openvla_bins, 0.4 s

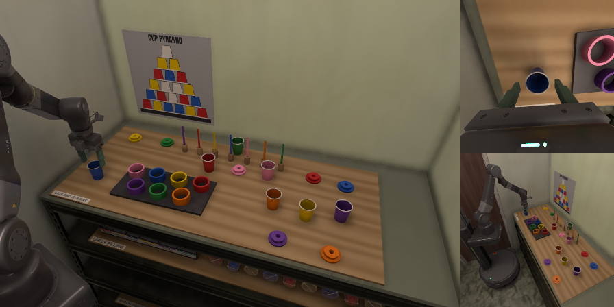R -519 28 1199, 1 80 60, 95 18 -25, 72. Base. Camera 826, -1 -80 -60

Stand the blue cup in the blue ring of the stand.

128 139 137 128 128 128 167 128 128 128
